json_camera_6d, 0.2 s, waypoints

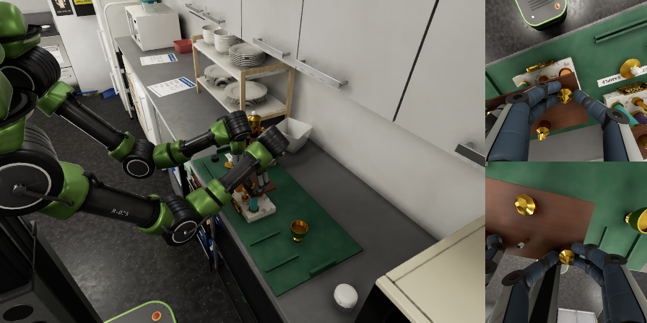R 40 87 1015, 1 78 62, 70 44 -56, 19, tips 0 -19 145, 12 17 146, -12 16 146. L -17 19 1103, 0 79 62, -6 -62 79, 18, tips 0 18 145, 12 -16 146, -12 -17 147. Base. Camera 1856, -1 -78 -62
{"right": {"position": [0.040, 0.087, 1.015], "rotation": [0.715, -0.438, 0.545, 0.699, 0.439, -0.565], "gripper": 0.019, "thumb": [0.000, -0.019, 0.145], "index": [0.012, 0.017, 0.146], "middle": [-0.012, 0.016, 0.146]}, "left": {"position": [-0.017, 0.019, 1.103], "rotation": [-0.998, 0.039, -0.041, -0.056, -0.617, 0.785], "gripper": 0.018, "thumb": [0.000, 0.018, 0.145], "index": [0.012, -0.016, 0.146], "middle": [-0.012, -0.017, 0.147]}, "base": [0.000, 0.000, 0.000]}

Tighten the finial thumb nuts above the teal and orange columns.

{"right": {"position": [0.040, 0.087, 1.016], "rotation": [0.851, -0.330, 0.409, 0.525, 0.521, -0.673], "gripper": 0.002, "thumb": [0.000, -0.010, 0.142], "index": [0.012, 0.011, 0.145], "middle": [-0.012, 0.011, 0.145]}, "left": {"position": [-0.016, 0.019, 1.103], "rotation": [-0.986, -0.101, 0.132, 0.166, -0.610, 0.774], "gripper": 0.001, "thumb": [0.000, 0.011, 0.141], "index": [0.012, -0.010, 0.144], "middle": [-0.012, -0.009, 0.144]}, "base": [0.000, 0.000, 0.000]}
